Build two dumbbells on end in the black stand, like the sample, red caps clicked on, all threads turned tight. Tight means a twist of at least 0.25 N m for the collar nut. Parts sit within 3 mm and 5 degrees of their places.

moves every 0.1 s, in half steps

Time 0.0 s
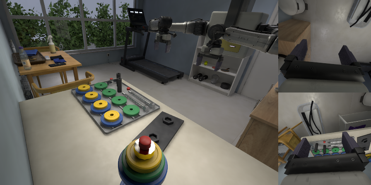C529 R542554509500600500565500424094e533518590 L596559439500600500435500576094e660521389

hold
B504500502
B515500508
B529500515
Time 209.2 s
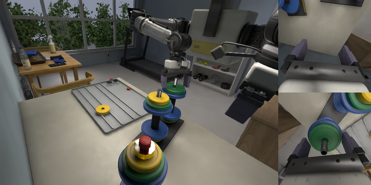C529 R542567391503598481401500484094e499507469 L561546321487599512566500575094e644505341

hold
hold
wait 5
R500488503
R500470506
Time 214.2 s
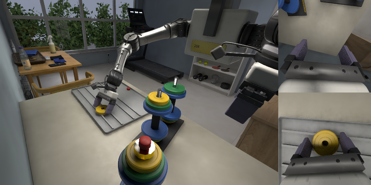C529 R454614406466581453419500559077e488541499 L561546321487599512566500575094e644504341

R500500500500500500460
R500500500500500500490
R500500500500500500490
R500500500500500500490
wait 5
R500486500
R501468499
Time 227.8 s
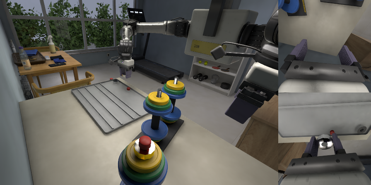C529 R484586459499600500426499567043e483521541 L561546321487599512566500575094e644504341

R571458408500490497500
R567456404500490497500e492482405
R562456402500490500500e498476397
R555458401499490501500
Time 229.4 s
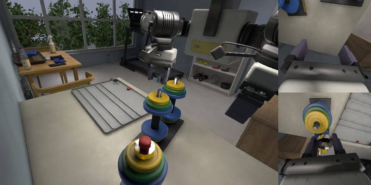C529 R519551368501600501410500543043e515507452 L561546321487599512566500575094e644504341

R511498438499496501500
R503512465
R499516484
R494512497
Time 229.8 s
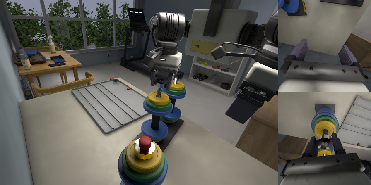C529 R521553361500600500409500542043e528509443 L561546321487599512566500575094e644504341

hold
hold
hold
R496502498497500503500
R496506498493500504500
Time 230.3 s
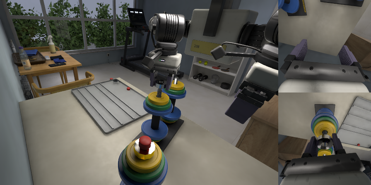C529 R520553361499600499409500542043e527509443 L561546321487599512566500575094e644504341

R497510500
R497514500
R500514500
R501512499
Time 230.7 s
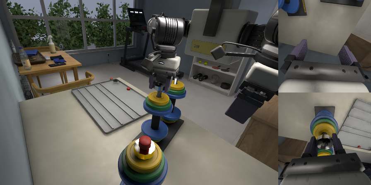C529 R520556361498600497409500542043e525510444 L561546321487599512566500575094e644504341

R500514500
R501516501
hold
hold
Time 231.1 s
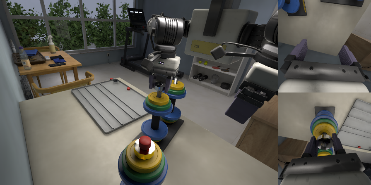C529 R519556361499600497409500542043e525511444 L561546321487599512566500575094e644504341

R501506501
R501498501
R501490501
R500484500
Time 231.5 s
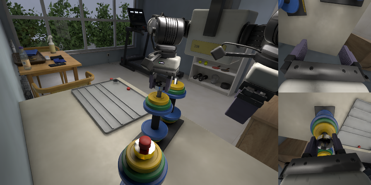C529 R520555361498600497409500542043e525510444 L561546321487599512566500575094e644504341

R499488499
hold
hold
hold
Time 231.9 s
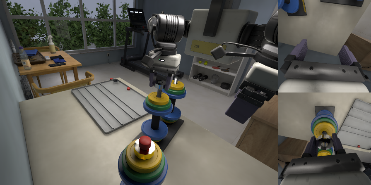C529 R520554361498600497409500542043e525510444 L561546321487599512566500575094e644504341

R501500501496498501500
R504502502494498503500
R501508501496500501500
R500512500
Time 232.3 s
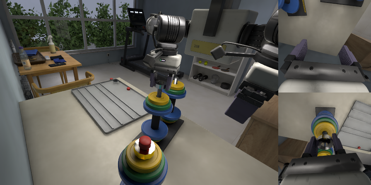C529 R520555361497600494409500542043e523510446 L561546321487598512566500575094e644504341

R500514500
R500512500
R500508500
R500504500
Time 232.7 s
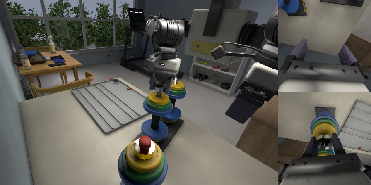C529 R520557361497600494409500542043e522512446 L561546321487599512566500575094e644504341

R500502500
hold
hold
R500506500
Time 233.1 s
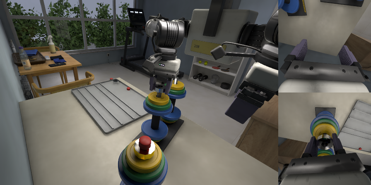C529 R520558361497600494409500542043e522512446 L561546321487599512566500575094e644504341

R500514500
R500514500
R500510500500506500500
R500506500500542500500e504492496
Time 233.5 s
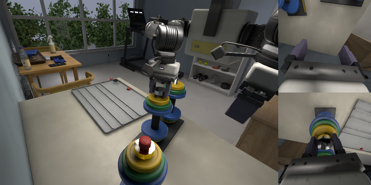C529 R520561361497600494412500547043e522513446 L561546321487599512566500575094e644504341

R500502500500582500500
R500500500500600500500
R499500501500602500500
R499500501500602500500
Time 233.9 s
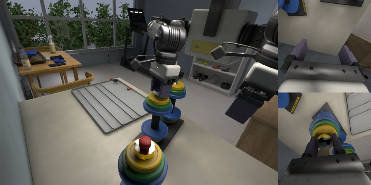C529 R520561361494600497466500594043e524512445 L561546321487599512566500575094e644504341

R500500503500602500500e513496491
R500500503501602501500
R500500503501604501500
R500500503500604500500
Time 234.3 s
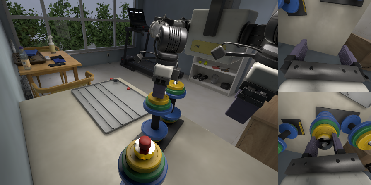C529 R520561362494600502541500591043e528513442 L561546321487599512566500575094e644504341

R500500503500602500500
R500500503501602499500e520500490
R501502501501604499511
R503502503503602500500
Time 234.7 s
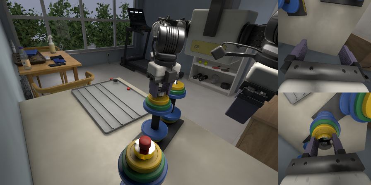C529 R520561362498600506593500536043e532513440 L561546321487599512566500575094e644504341

R503502503500594500500
R503502503500560500500
hold
hold
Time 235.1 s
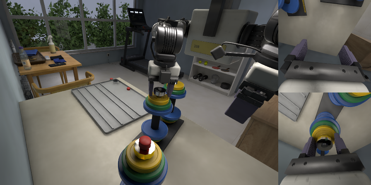C529 R520561362500600507600500501054e532514440 L561546321487599512566500575094e644504341

hold
R500498500500500500500
hold
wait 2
R499502499500456500500
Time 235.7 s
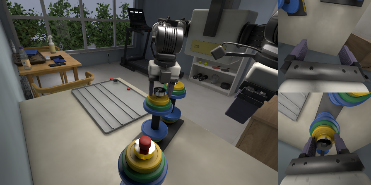C529 R520561362500600507600500501054e532514440 L561546321487599512566500575094e644504341

R497502500499412499500e491492505
R500502500499394499500
R497500500497394500500
R499502499497396497500
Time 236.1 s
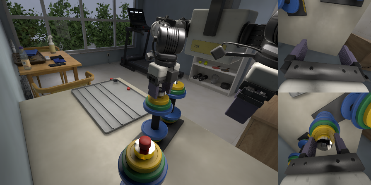C529 R520561362496600504574500567054e529513442 L561546321487599512566500575094e644504341

R499502499497394497500
R501502499500394497500e490500509
R501502499500394497500
R501500499500394497500
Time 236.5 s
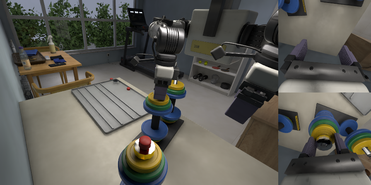C529 R520562362497600501504500600054e527514443 L561546321487599512566500575094e644504341

R500502500500394497500e493500507
R499502499500394497500
R499502499501396499460
R501502501501396499460
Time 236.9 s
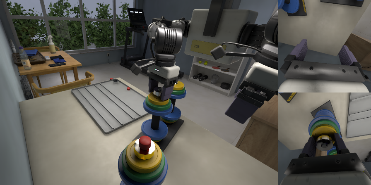C529 R520562362499600499432500573054e526514443 L561546321487599512566500575094e644504341

R501500501501402499460e503496500
R499500501501438499500
R499500499500476500460
R500500500500496500490
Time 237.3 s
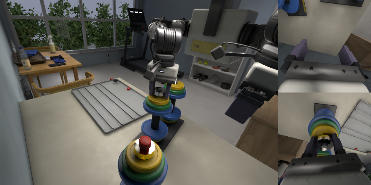C529 R520562362500600500406500533043e526514443 L561546321487599512566500575094e644504341

R500500500500502500490
R500500500500502500490
hold
hold
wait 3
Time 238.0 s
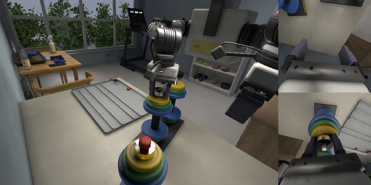C529 R520562362500600500406500534043e526514443 L561546321487599512566500575094e644504341

R499502499500544500500
R499502499500586500500
R500502500500602500500
R500502500500604500500
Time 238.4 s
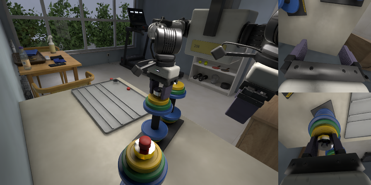C529 R520562362500600500442500581043e527514443 L561546321487599512566500575094e644504341

R500502500500606500500e500494500 Le500502500
R499502501500606500500
R499502501500604500500
R499502501500604500500
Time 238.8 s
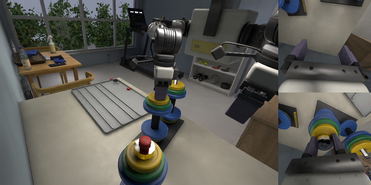C529 R520562362500600500517500599043e526514443 L561546321487599512566500575094e644504341

R499502501501604501500
R499502501501604501500e503496497 Le500502500
R499502501500604500500
R499502501500604500500
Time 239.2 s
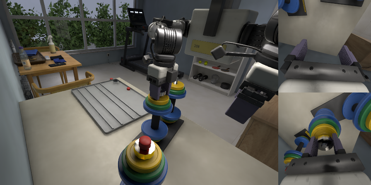C529 R520562361500600500581500558043e527514443 L561546321487599512566500575094e644504341

R500502503500606500500
R500502503500604500500e499494501
R500502503501604499500
R500502503501604499500
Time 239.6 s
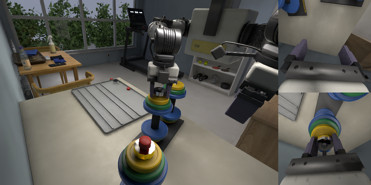C529 R520562361500600500599500483043e527513443 L561546321487599512566500575094e644504341

R501502501500604500500
R501502501500604500500
R501502501500604500500e503494500
R503502503500604500500
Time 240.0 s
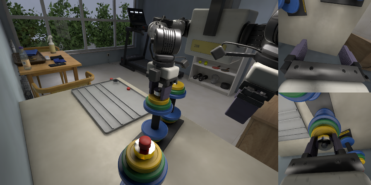C529 R520562361500600500558500419043e527513443 L561546321487599512566500575094e644504341

R503502503500604500500
R501502501501606499500
R503502500501604499500e506496497
R504502502500604500500
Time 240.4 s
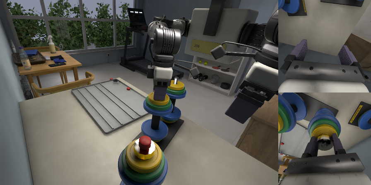C529 R520563361500600500483500401043e527513443 L561546321487598512566500575094e644504341

R504502502500604500500
R503502500500604500510
R503502500500604500500e501496501
R503502500500598500500
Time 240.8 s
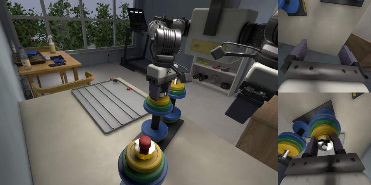C529 R520563362500600500419500441044e527512443 L561546321487599512566500575094e644504341

R503502500500560500500
R501500499500522500500
hold
hold
hold
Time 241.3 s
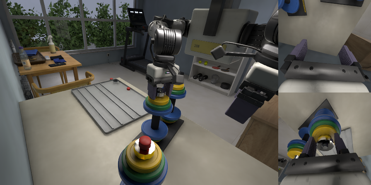C529 R520563362500600500410500457053e527512443 L561546321487599512566500575094e644504341

hold
R500500500500456500500
R500498500500412500500
R500500500500396500500e500498503
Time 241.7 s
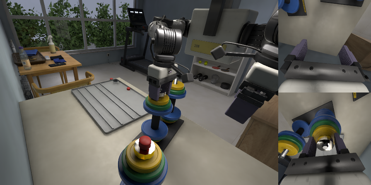C529 R520563362500600500435500424053e527513443 L561546321487599512566500575094e644504341

R500500500500396500500
R499498501500396500500
R500498500500396500500
R500500500500396500500
